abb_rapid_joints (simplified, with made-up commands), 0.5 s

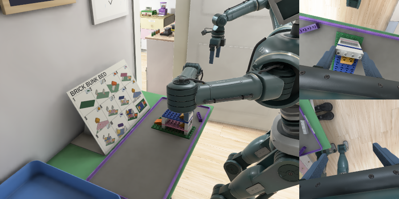R joints -29 129 30 119 118 -70 44, 380 -276 229, 0 0 -100, 0 -100 0, 110. L joints 89 47 -98 125 -95 84 -99, 350 156 106, -2 1 -100, -5 100 1, 62. Torso joints 385. Base. Camera 54 998 675, 45 -75 -49, -86 -51 -1
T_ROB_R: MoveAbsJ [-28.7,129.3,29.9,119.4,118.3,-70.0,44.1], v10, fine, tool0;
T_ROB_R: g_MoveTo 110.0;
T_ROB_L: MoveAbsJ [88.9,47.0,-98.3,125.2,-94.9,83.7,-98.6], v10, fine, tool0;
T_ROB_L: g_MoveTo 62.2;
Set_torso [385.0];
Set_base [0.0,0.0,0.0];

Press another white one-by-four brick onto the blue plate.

T_ROB_R: MoveAbsJ [-29.0,129.6,30.0,119.0,118.5,-70.1,43.9], v10, fine, tool0;
T_ROB_L: MoveAbsJ [87.1,46.6,-99.4,124.3,-97.0,82.3,-98.8], v20, fine, tool0;
T_ROB_L: g_MoveTo 52.2;
Set_base [-0.1,0.1,0.0];
